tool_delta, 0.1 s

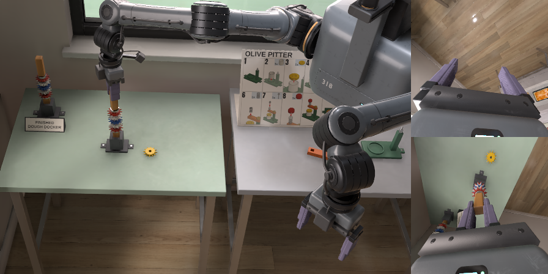R -210 1146 1282, 1 100 0, 41 0 -91, 22. L 307 929 632, 0 100 0, 72 0 -69, 94. Base. Camera 1390, 5 72 70, 100 -7 0

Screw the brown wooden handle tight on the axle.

R500500500500500520498 L500500500 B500500500
